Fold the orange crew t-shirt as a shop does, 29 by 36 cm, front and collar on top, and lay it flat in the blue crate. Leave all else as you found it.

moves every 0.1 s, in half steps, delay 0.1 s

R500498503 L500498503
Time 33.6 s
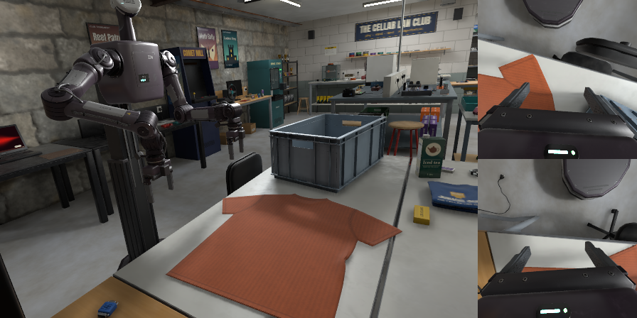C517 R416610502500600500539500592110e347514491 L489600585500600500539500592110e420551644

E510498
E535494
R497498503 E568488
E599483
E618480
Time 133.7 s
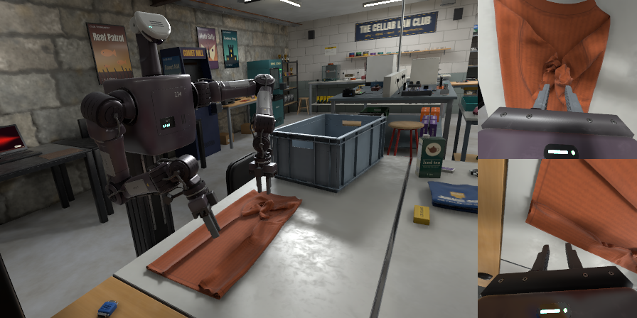C517 R475614436534593488505511599032e385595489 L516625526500600500585500447030e526519589

R536480517524556489500e526506482
R526490524524554493500e521502485
R507514539527550504500e508500490
R491532550527548511500e498500494
R485538552523546516500e497500495
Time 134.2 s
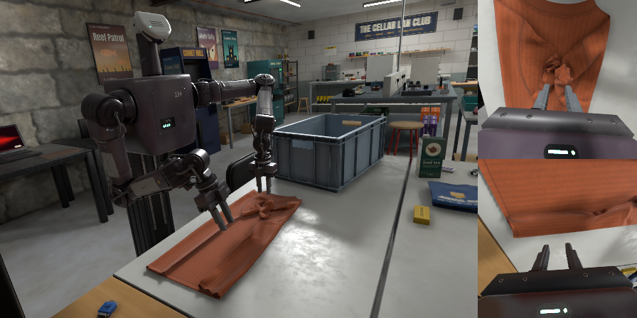C517 R481614443532595493554489584032e389596484 L516625526500600500585500447030e526519589

R482536549520544515500e497500495
R480534545519542516500e495500496
R479530544514540517500e498500497
R478526539510538515500e498500497
R478524535507536514500e497500499
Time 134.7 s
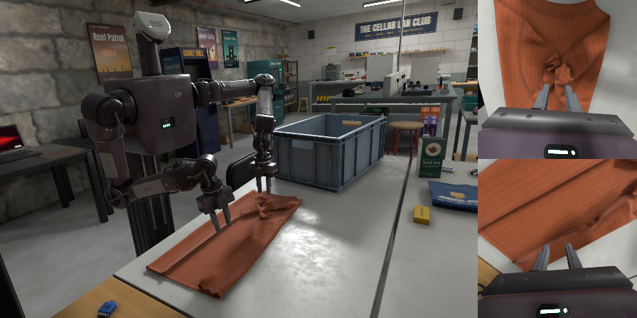C517 R477623456515599498584488553032e387596483 L516625526500600500585500447030e526519589

R480522531506532513500e499500498
R481518525503526512500e501500497
R483516521502522511500e501500497
R485512517501520509500e502500499
R489508512502516506500
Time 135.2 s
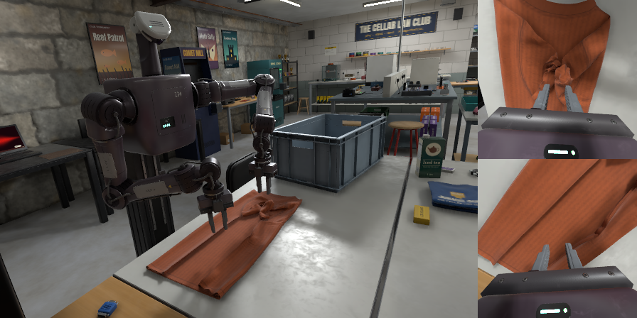C517 R472629464502600500596498528032e385596482 L516625526500600500585500447030e526519589

R491504508501510504500
R493502505
hold
hold
R497504499 L499502503500506500500
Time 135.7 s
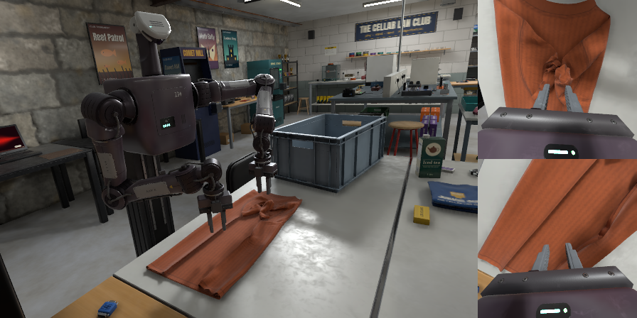C517 R471630466500600500598500522032e385596482 L516625526500600500585500447030e526519589

R497508499 L502506506502514499500
R497512499 L504510509502518499500
R500514500 L504512509500522500500
R498516501 L503514512500526500500e496512512
R497518499 L503516512499528498500e494518516
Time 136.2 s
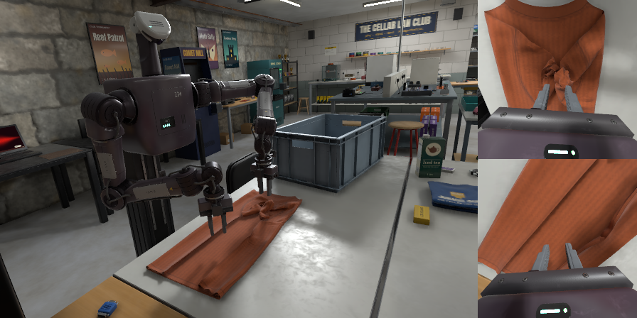C517 R471633466500600500598500522032e384596481 L518628528500600500575500434030e525520590

R497520499 L505520511499530498500e497514509
R497520499501500497500 L506520508500530500500e499510503
R497522499 L503522505500530500500e502506496
R497522499 L499524503500528500500e503506491
R498522501 L498524501500516500500e503512493
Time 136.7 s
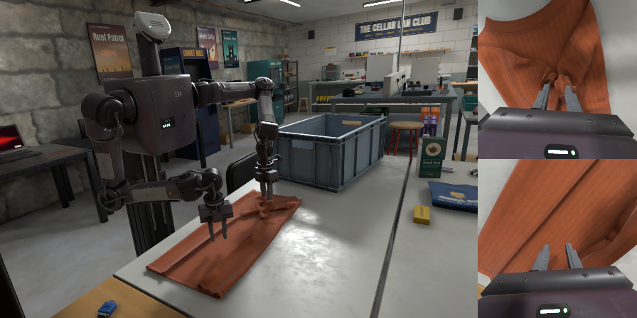C517 R471639466500600500598500522032e382596480 L519634530500600500553500415030e525523592

R500520500 L498524501e500520493
R499518498 L497524499e500522493
R497518499 L497522499e499522496
R497516499 L498520501
R497514499 L497520499
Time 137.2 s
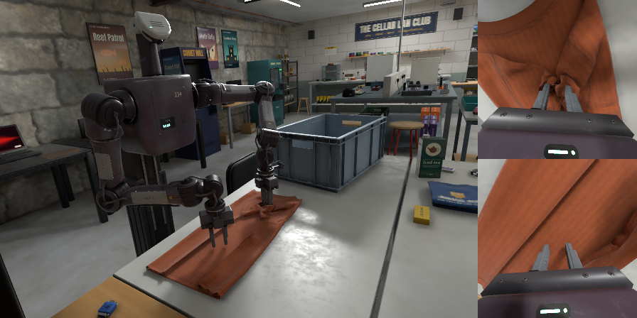C517 R471645466500600500598500522032e382596478 L519641530500600500550500413030e525528590

R499510498 L497516499
R499508498 L499512498
hold
hold
R498502501 L498502501
hold
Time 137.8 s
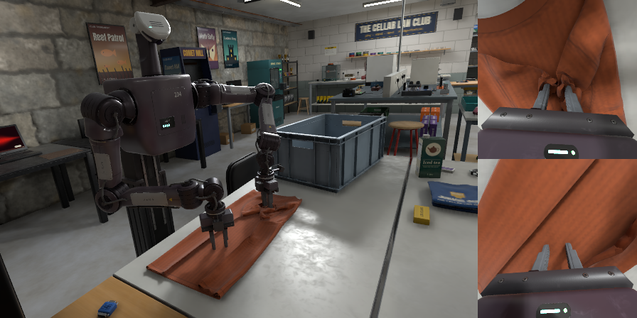C517 R471647466501600500598499522032e381596477 L519645530500600500550500413030e525530589

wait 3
R501502494500498500500 L494502502502498499500
R504502492500494500500 L491502504502494499500
R508502490500492500500 L486502505500492500500
R508502487500490500500 L485502506500490500497
R508502487500490500500 L485502506501490502509
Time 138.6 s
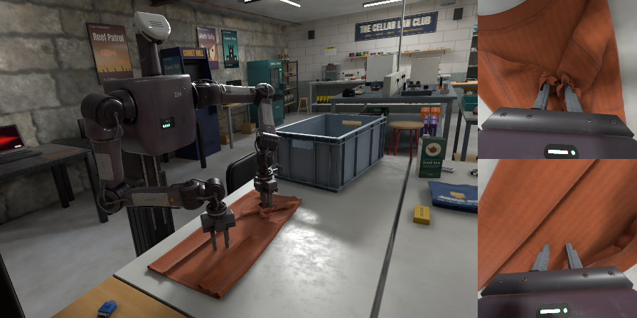C517 R472647464500600500597500525032e383596477 L518645530501600499553499415030e525530590

R511502488500490500500 L482502505501490502500
R511502485500488500500 L479502505501488502500
R511502485502486499500 L479500505500486500500
R514502485502486499500 L479500505502486499500
R516502484500486500500 L477502506501486502500
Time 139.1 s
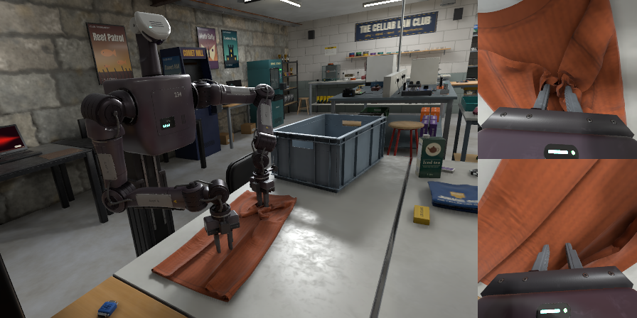C517 R475647461500600501593500536032e388597477 L514645531501600499562499421030e524531591

R516502484499484498500 L476502504501484502500
R516502484499484498500 L476500504501484502500
R519502485500484500500 L473500504501484502500
R519502485500482500500 L471502503500484500500
R521502485500482500500 L472502502500482500500
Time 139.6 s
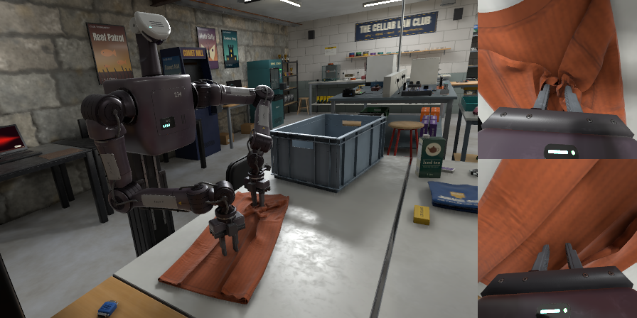C517 R480647457500600500587500549032e394597476 L509645532500600500572499431030e524532592

R521502485500482500500 L471500500501482502500
R521502485500482500500 L470502502501482502500
R521502485499480498500 L468502500501482502500
R523502487499480498500 L467500498500480500500
R521502488500482500500 L469502497500482500500e503506483
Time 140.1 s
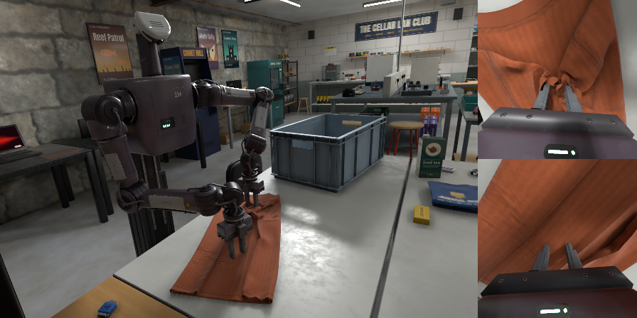C517 R487647453500600500578500563032e401596474 L502645532501600500583499444030e524535591

R514502493500488500500 L479502498501488502500
hold
hold
hold
hold
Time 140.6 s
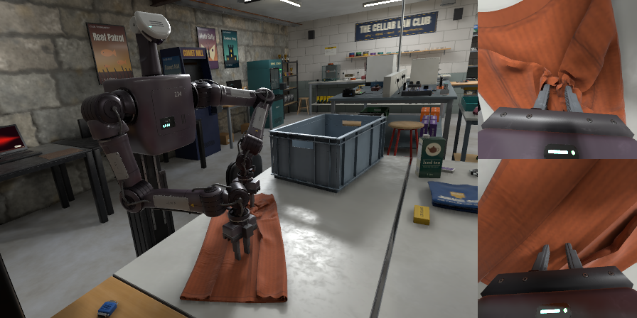C517 R490647451500600500572500570032e404595472 L498645532501600500588499452030e524535589

R509502496502492499500 L484502499500492500500
R519502492502482499500 L471502496500484500500
R525502490500480500500 L467502494501480502500
R526502492500480500500 L465502492501480502500
R527502494500478500500 L464500490501480502500
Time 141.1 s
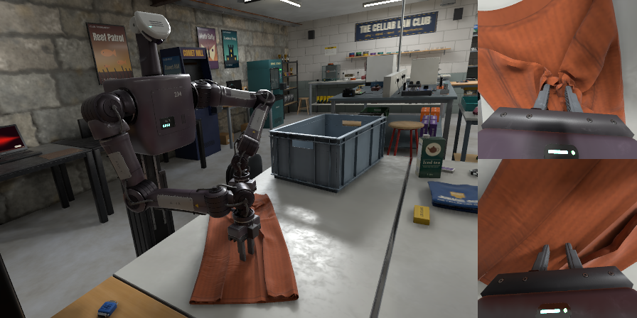C517 R495647450500600500563500578032e408594470 L493645531501600500593499463030e524537588

R525502495500478500500 L466500489501480502500
R525502497499480498500 L466502489500480500500
R525502497499480498500 L465502488500478500500
R525502497500478500500 L467502487501478502500
R526502499502478499500 L467502484499480503500
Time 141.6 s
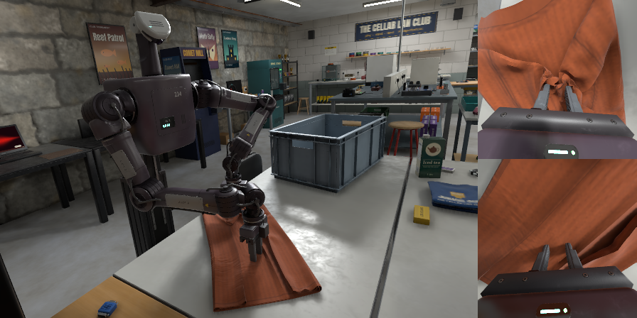C517 R502647449500600500547500588032e416592467 L485645528501600500598499482030e525542582

R524500500502480499500 L469502483498480501500
R523500501500480500500 L467502484500480500500
R523502501499480498500 L467500484501480502500e500516461
R521502502499482498500 L471502483501482502500
R511500502500488500500 L480502489500488500500
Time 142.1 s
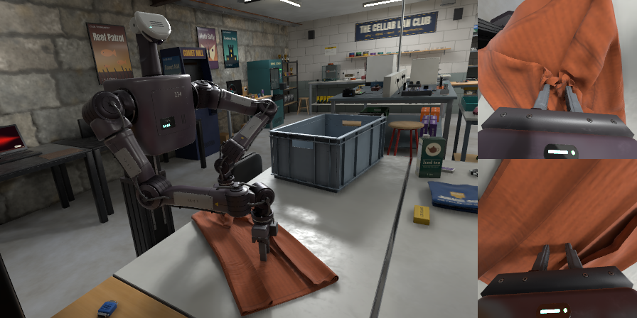C517 R509647449500600500529500596032e423589464 L477645523501600500600499500030e525546573

hold
hold
hold
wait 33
R508502502502492499500 L487502492501492502500
R518502505500484500500 L477502484501484502500
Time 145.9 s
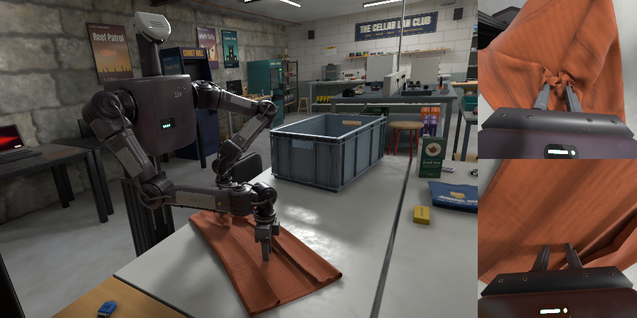C517 R510647449500600500526500597032e424588463 L476645522501600500600499504030e525548571

R521502505500482500500e528480484 L474502479501482502500
R519500506500482500500e526480485 L474502479500482500500
R517500508500482500500 L474502479498482501500
R516500509502482499500 L475502481498482501500
R515500507502484499500 L476502480500484500500
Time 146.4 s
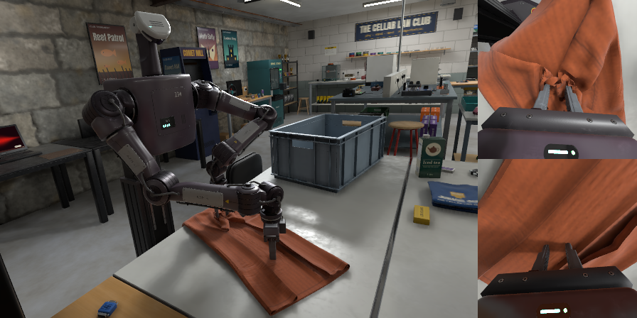C517 R516647450500600500510500599032e430584460 L470645517501600500598499519030e523552563

R515500507499484498500 L478502479501484502500
R515500507499484498500 L478500479499484503500
R513500508500486500500 L479500480498486501500
R511500509500486500500 L482502481500486500500
R511500509500486500500 L483502482500486500500
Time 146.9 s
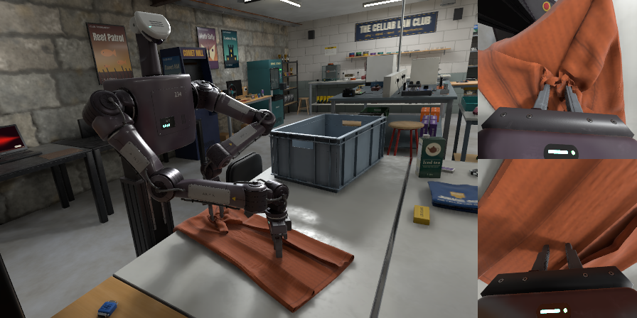C517 R520647452500600500495500600032e435581459 L465645512501600500594499534030e520556556

R510500508502488499500 L483502482500488500500e497500475
R508500509502490499500 L486502483498488501500e498492472
R507500507499490498500 L487502485498488501500e499492477
R507500507499490498500 L488502486501490502500e497494478
R505500507500490500500 L491500487501492502500e496498483
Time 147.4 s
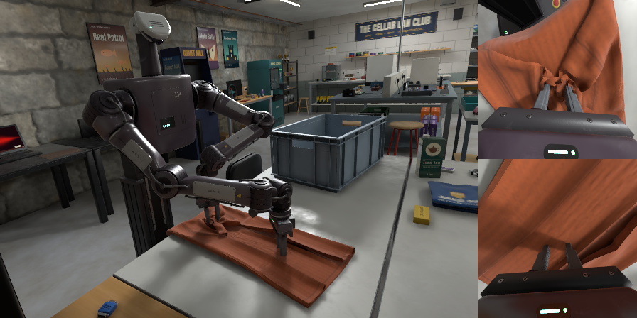C517 R523647454500600500484500599032e438578458 L461645507501600500590499544030e519556548

R505500507500492500500 L491502487498492501500e496502491
L493502493
hold
hold
hold
hold
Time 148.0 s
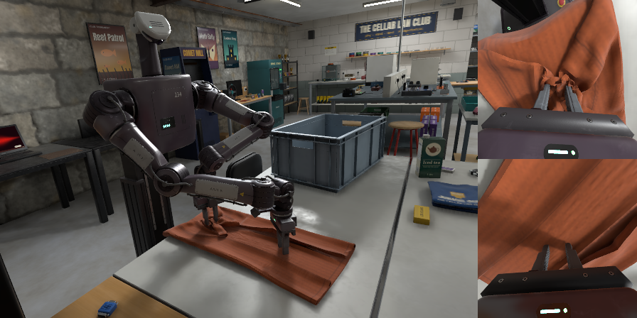C517 R525647455500600500479500598032e440577458 L460645505501600500587499549030e518556545

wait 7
Re505492494
Re513484487
Re516478481
Re519474482
R497496499e518476483 L497500499
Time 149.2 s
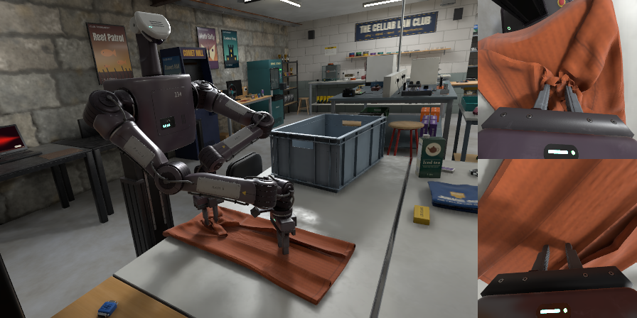C517 R525647455500600500479500598032e441575456 L460645505501600500587499549030e518556545

R497488499e512484489 L497496499
R497480499e508490494 L497492499
R497476502 L496490501e505486494
R497476502 L496488501e506480488
R497478502 L497486499e506480488
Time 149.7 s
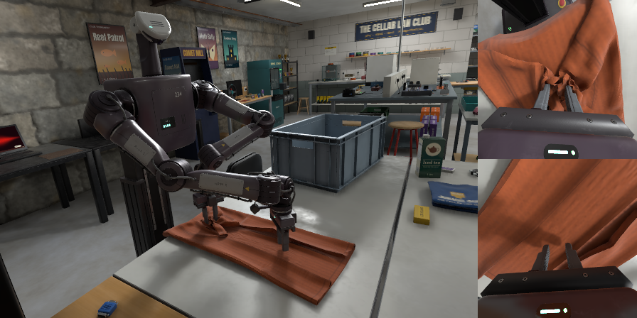C517 R525643455500600500479500598032e443572454 L460643505500600500587500549029e518555544

R497478499500504500500 L498484501e506478488
R497480499500512500500 L498482501e506476488
R496480498500522500500 L500482500e505476489
R495480496500528500500 L498482501e505476489
R495480493500532500500 L498482501e504474488
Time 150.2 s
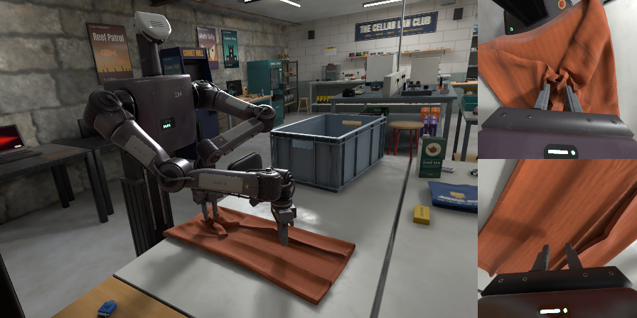C517 R524638455501600500491500600032e443572455 L460639505500600500587500549029e520549541

R496478491500532500500 L498482501e502476489
R495480489500532500500 L497482499e503476491
R494480487500532500500 L497482499e502476489
R494480485500532500500 L498484501e504476492
R494480485500532500500 L498484501e502484496
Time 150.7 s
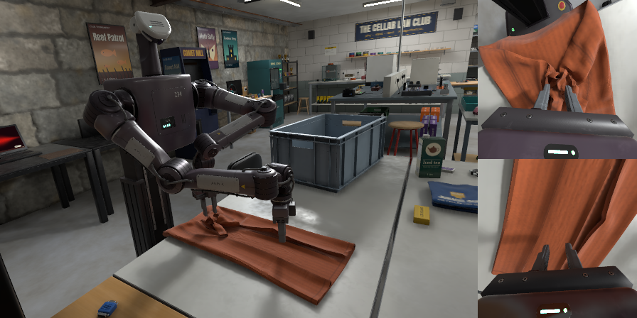C517 R524633452500600500522500598032e442574458 L460634505500600500587500549029e521542537

R493480483500532500500 L498486501e504492502
R495482482500532500500 L503486501e506494508
R494482480500532500500e504492495 L507486503500500500503e505496511
R494484480500532500500e507490493 L508486504e506494513
R496484481500532500500e509490492 L509486506502500499504e508488512
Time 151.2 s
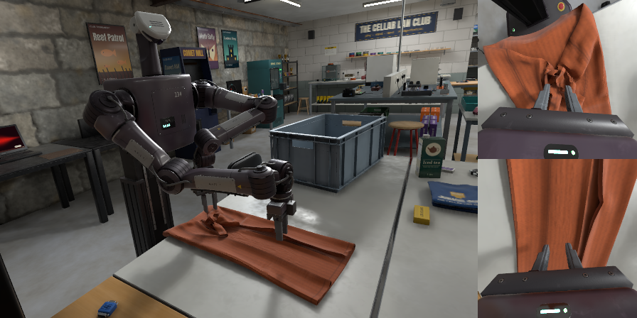C517 R523628446500600500551500586032e442575460 L461630505500600500587500549029e522539538

R496482481500532500500e507492493 L512486506e510480510
R495482482500532500500e505492494 L515486507500500500500e511476516
R495484482500532500500e503494493 L516486509e513478523
R496486483500530500500e503496493 L520486511
R496488483500530500500 L524488510
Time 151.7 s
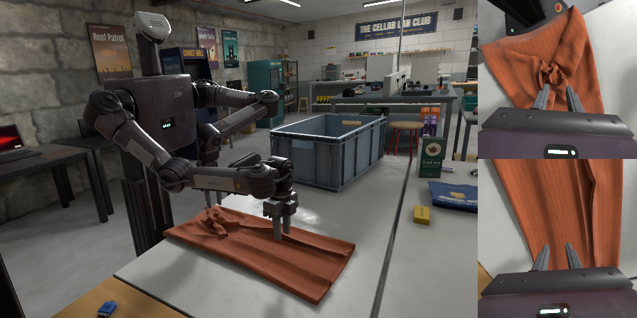C517 R522624441500600500575500567032e443574460 L465627507500600500587500549033e524534541

R496488483500532500500 L525488512500500500503
R497488485500534500500 L527488511
R498490487500532500503 L528490512500500500504
R500490486500532500500 L528490512
R499488484499534498500 L531490513
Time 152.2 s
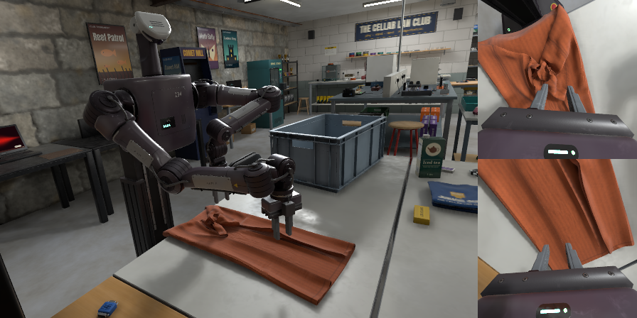C517 R522622436500600501591500541032e442575460 L473624511500600500587500549037e527531551

R499488484499534498500 L531490513
R500492486500532500500 L529492514
R501490484500532500500 L531494513
R501490484500532500503 L532494515500500500503
R501490484500534500500 L532494515
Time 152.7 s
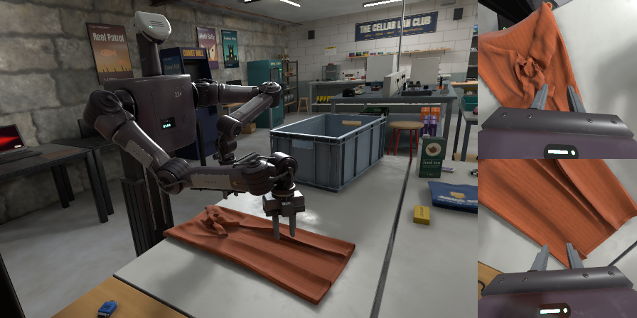C517 R523619432500600500600500510038e442575458 L482622514500600500587500549037e529527562

R503492486500534500500 L529494514
R504492485500532500500 L528496512e498484528
R503492483499532498500 L527498511e498484526
R503494483501534497500 L526498509e498494528
R504494485502534499503 L524496510
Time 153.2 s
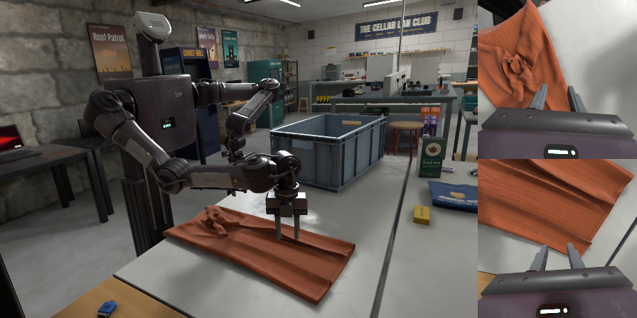C517 R525617428500600500597500477038e442574456 L491621518500600500587500549040e529524573

R504494485500532500500 L521496510
R504494485500532500504 L518498509
R506496484500534500500 L515500507
R504496488500526500500 L511498505
R500496493499512498500 L504498502
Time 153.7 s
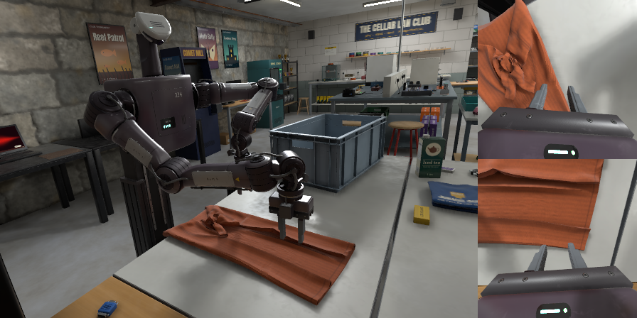C517 R527616423500600500585500448042e444572453 L497621520500600500587500549040e528523580

hold
R496498501500500500500
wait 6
R496498501
hold
hold
hold
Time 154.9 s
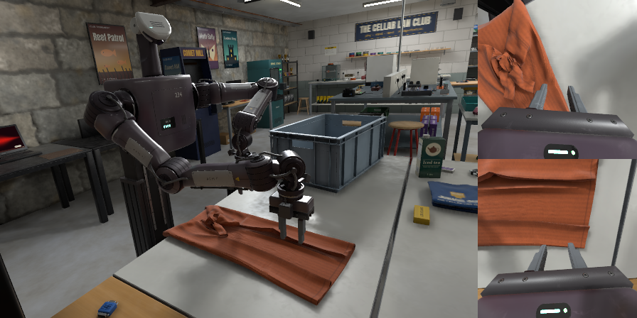C517 R527616423500600500584500445042e444572453 L497621520500600500587500549040e528523580

L499498496499500498500
L504498481495498496500
L512498460489498495500
L520496438484496494500e502514489
L528492418478494493500e500518483
Re505492494 L536488397472492490500e502524482
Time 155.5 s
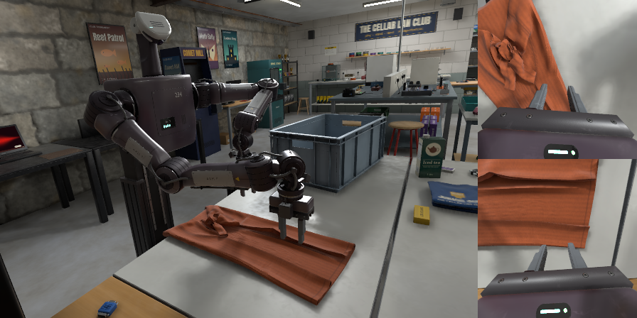C517 R527616423500600500584500445042e444571453 L500620512503600492586501551040e528524578

L545478382468488488500e501532480
R498496501 L554468371462484487500e497536478
L565460361459478487500e499536474
L579448361457472486500e495546475
L592438366457468486500e492550474
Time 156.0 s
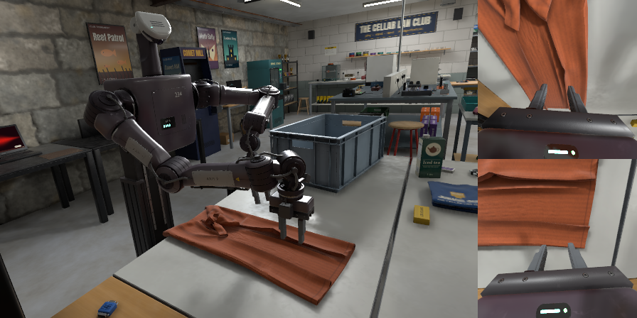C517 R527616423500600500584500445042e444571453 L515614479517592463579510560040e528532572

L607432380457460486500e489554474
L618428400458452488500e486558473
L622432426461446493500e481560472
L615436452466442497500e476560465
L598444474471440500500e472560459
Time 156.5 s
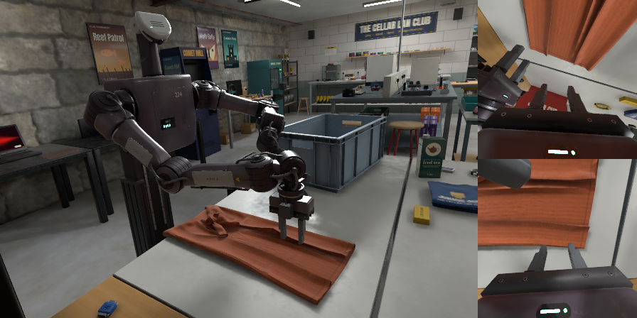C517 R527616423500600500584500445042e444571453 L545596449545570444552530580040e525547564

L571450487477440506500e467558448
L545452496482442512500e463554438
L523456501484446516500e459546433
L513462508485448520500e456538433
L514474520488450525500e456530436
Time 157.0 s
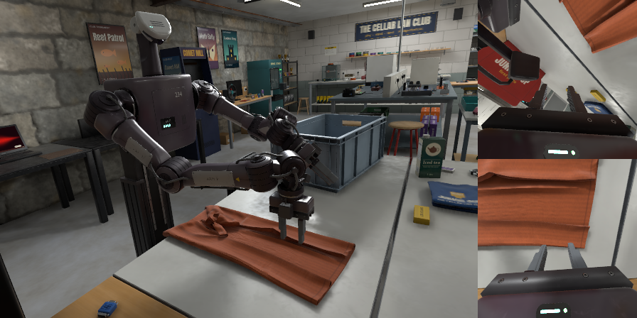C517 R527616423500600500584500445042e444571453 L563583445565565462501549587040e515563550

L517494532493454529500e459522443
L521518541498456533500e463516453
L522540550502460538500e467512462
L516560555502464542500e470510470
L504574555503468544500e476508475
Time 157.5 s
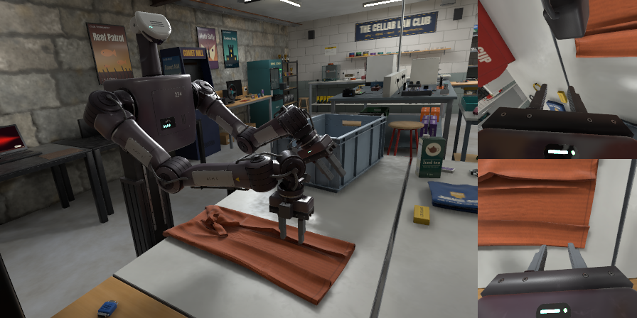C517 R527616423500600500584500445042e444571453 L569585454554583486450545574040e503570536

L492578552505474543500e479508480
L483574546504478541500e481506484
L476570539504482538500e485502486
L472560529504488534500e489500488
L471548522502490528500
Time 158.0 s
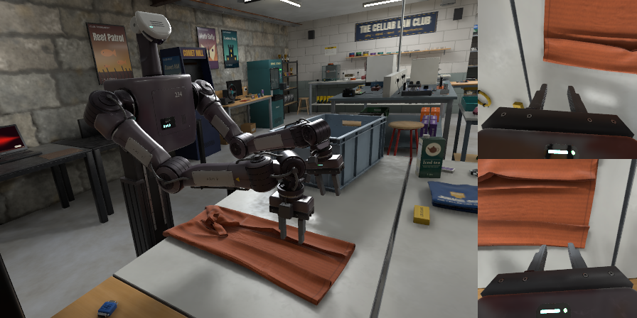C517 R527616423500600500584500445042e444571453 L567606467518598498421515559040e496573531

L474534515502492520500
L482522512502496513500
L490508507499498506500
hold
L497498499
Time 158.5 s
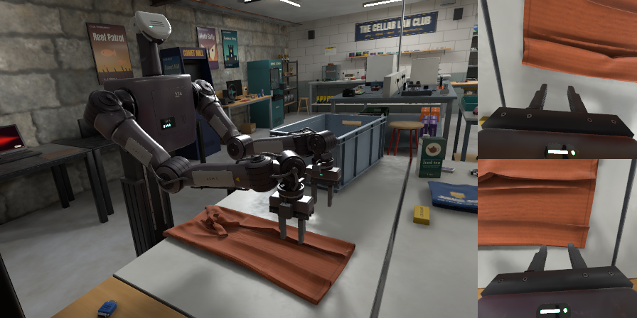C517 R527616423500600500584500445042e444571453 L561615471500600500416500555040e494574530

hold
hold
B503500499
B510502496
B520504492
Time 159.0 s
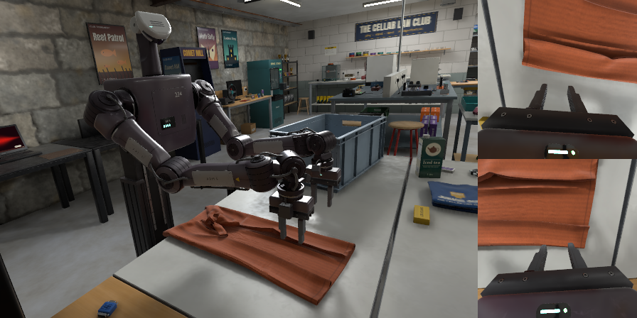C517 R527616423500600500584500445042e444571453 L561615471500600500416500555040e494575530

B527504489
L504502499 B527504490
B520503492
B509502496
hold
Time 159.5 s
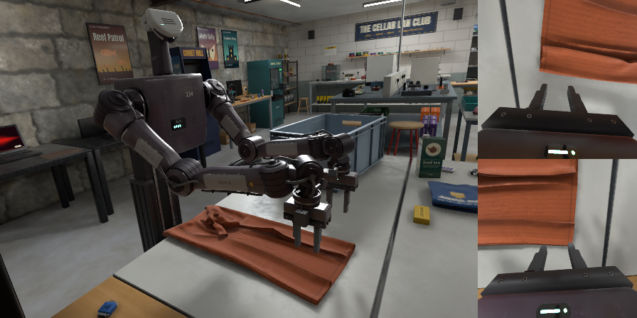C517 R536617413500600501582501443042e453571446 L572616459500600500418500557040e505574521

hold
hold
hold
hold
hold
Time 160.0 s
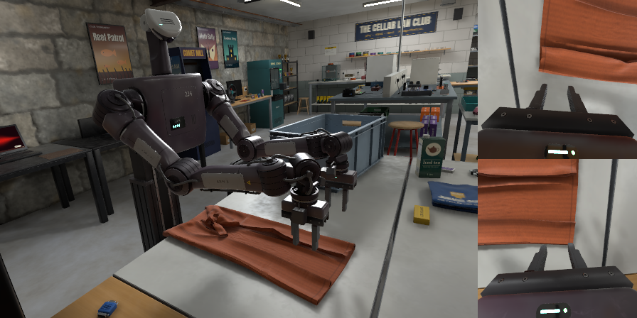C517 R534616414500600500582500442042e453571446 L570615460500600500418500557040e505574521

hold
hold
hold
L498500501
R497508500e504502495 L498508501e506502498
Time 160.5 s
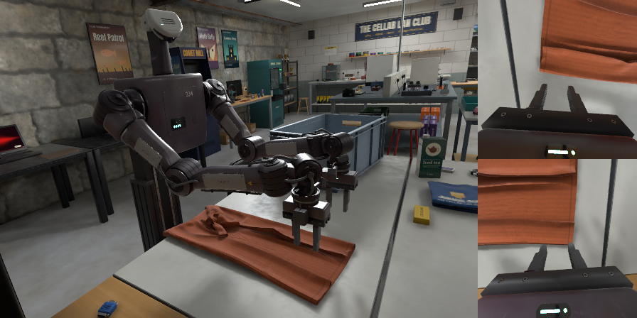C517 R535616413500600500582500442042e453571446 L571615460500600500418500557040e505575521

R497522500e504518495 L498522501e506518498
R497538502e504530495 L498536501e506532498
R498548501e502536493 L498548501e506536498
R497548500e502536493 L498548501e506536498
R496542501e504536495 L497542502e506536498
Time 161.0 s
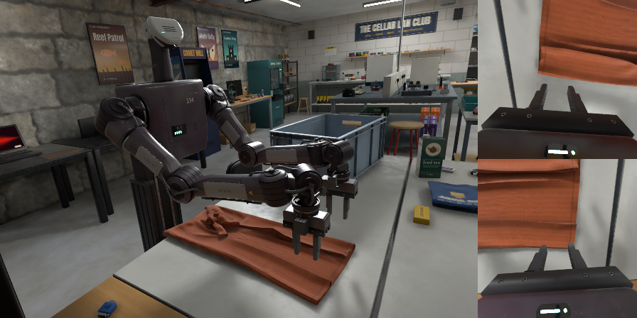C517 R535624413500600500582500443042e452578446 L571623460500600500418500558040e506581522

R497536502e504534495 L497536502e505536496
R498536501e504534495 L496536501e505536496
R498536501e504534495 L497536500e505536496
R498526501e505534496 L498526501e506534495
L498510501
